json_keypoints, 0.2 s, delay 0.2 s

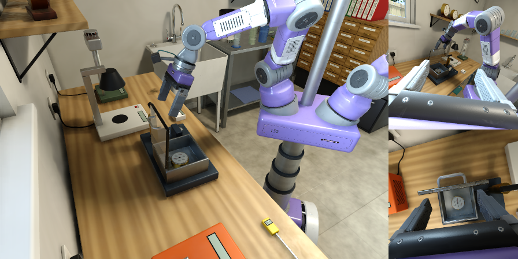R 380 -488 328, 28 -31 -91, -74 -68 0, 94. L 382 109 485, -16 -99 -7, -98 15 9, 94. Camera 990 -216 739, -76 -23 -61, -29 96 1
{"right": {"points": [345.6, -450.3, 437.0, 421.7, -449.5, 328.1, 337.6, -526.5, 328.4]}, "left": {"points": [400.9, 227.1, 493.0, 325.9, 117.5, 490.0, 438.1, 100.3, 479.4]}}

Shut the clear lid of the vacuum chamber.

{"right": {"points": [383.4, -492.2, 418.3, 459.7, -491.2, 309.6, 376.1, -568.8, 310.0]}, "left": {"points": [401.5, 226.4, 492.8, 326.6, 116.8, 489.8, 438.8, 99.6, 479.1]}}
